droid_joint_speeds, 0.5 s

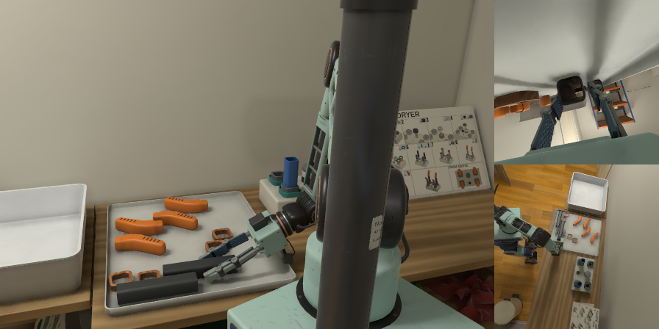R joints 43 62 8 111 63 60 10, 440 1 27, 28 86 -44, -95 31 0, 54. Torso joints 419. Base. Camera -317 415 608, 77 -52 -35, -56 -83 1

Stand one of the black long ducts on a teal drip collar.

[0.00, 0.00, 0.00, 0.00, 0.00, 0.00, 0.00, 1.00, 0.000, 0.000, 0.000, 0.000]
